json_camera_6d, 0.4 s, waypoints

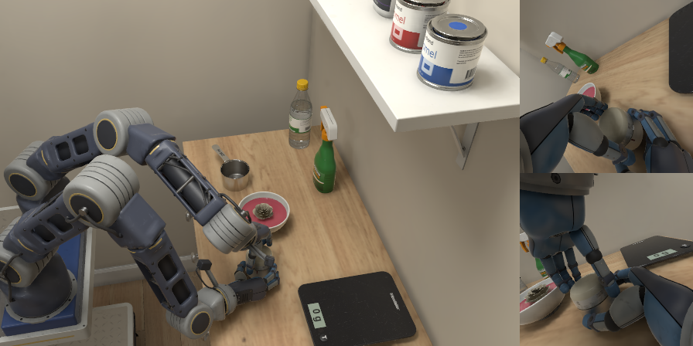R -5 217 1204, 17 -38 91, 98 11 -13, 55, tips 14 7 105, 19 75 105, 5 73 105, -8 36 47. L -3 187 1188, 0 75 66, -43 60 -67, 76, tips 13 5 105, 18 -84 105, 3 -84 105, -10 -81 102. Camera 985, 0 -75 -66
{"right": {"position": [-0.005, 0.217, 1.204], "rotation": [0.053, -0.920, -0.388, 0.985, 0.113, -0.132], "gripper": 0.055, "thumb": [0.014, 0.007, 0.105], "index": [0.019, 0.075, 0.105], "middle": [0.005, 0.073, 0.105], "ring": [-0.008, 0.036, 0.047]}, "left": {"position": [-0.003, 0.187, 1.188], "rotation": [0.901, 0.285, -0.327, -0.434, 0.599, -0.673], "gripper": 0.076, "thumb": [0.013, 0.005, 0.105], "index": [0.018, -0.084, 0.105], "middle": [0.003, -0.084, 0.105], "ring": [-0.010, -0.081, 0.102]}}

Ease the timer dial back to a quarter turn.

{"right": {"position": [-0.005, 0.217, 1.203], "rotation": [0.053, -0.921, -0.387, 0.985, 0.113, -0.134], "gripper": 0.060, "thumb": [0.014, 0.003, 0.104], "index": [0.019, 0.078, 0.105], "middle": [0.005, 0.076, 0.105], "ring": [-0.008, 0.036, 0.047]}, "left": {"position": [-0.004, 0.173, 1.177], "rotation": [0.901, 0.285, -0.327, -0.434, 0.599, -0.673], "gripper": 0.074, "thumb": [0.013, 0.005, 0.105], "index": [0.018, -0.082, 0.105], "middle": [0.003, -0.083, 0.106], "ring": [-0.010, -0.083, 0.102]}}
